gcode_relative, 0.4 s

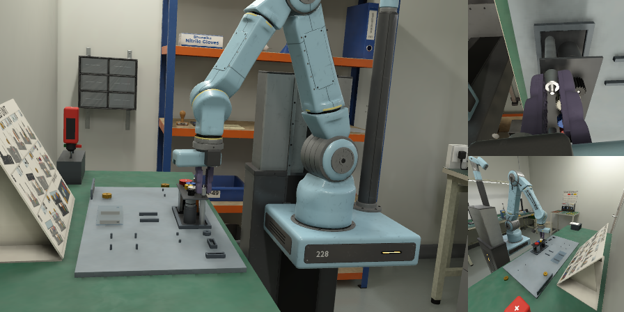R 128 -326 102, -1 0 -100, 18 -98 0, 11. Base. Camera 1244 -527 383, -96 23 -18, 22 97 6

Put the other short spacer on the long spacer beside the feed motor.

G91 G1 X0.1 Y0.0 Z-5.3 A0.0 B0.0 C0.0 S6.9
